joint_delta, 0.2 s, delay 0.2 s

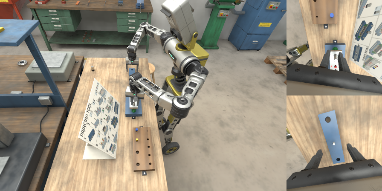R joints 70 79 -89 132 75 -79 -21, 303 -292 79, 0 0 -100, 97 -26 0, 79. L joints 94 44 -94 110 92 -87 128, 413 159 168, 0 -1 -100, 88 -48 1, 25. Torso joints 479. Base. Camera 607 769 921, -26 -64 -73, -95 32 5

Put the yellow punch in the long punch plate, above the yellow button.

R499499499500499500500500 L509633485453498496287505 B500500500
